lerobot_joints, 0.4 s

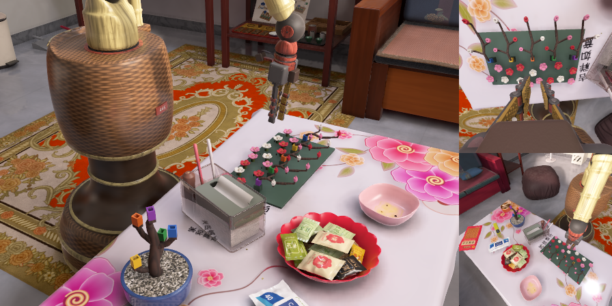R joints -13 30 34 89 3 34 14, 542 125 189, -12 0 -99, -6 -100 1, 24. Torso joints 67. Base. Camera 1082 -1112 855, -42 75 -51, 87 49 -1
{"j1.pos": -13.0, "j2.pos": 29.8, "j3.pos": 34.3, "j4.pos": 88.8, "j5.pos": 2.6, "j6.pos": 33.8, "j7.pos": 13.9, "grip.pos": 18, "t1.pos": 66.7, "forward.pos": 0.0, "left.pos": 0.0, "turn_left.pos": 0.0}

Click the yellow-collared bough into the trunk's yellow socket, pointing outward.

{"j1.pos": -18.6, "j2.pos": 41.6, "j3.pos": 32.0, "j4.pos": 77.4, "j5.pos": 4.8, "j6.pos": 36.1, "j7.pos": 17.8, "grip.pos": 18, "t1.pos": 66.7, "forward.pos": 0.1, "left.pos": -0.2, "turn_left.pos": 0.0}
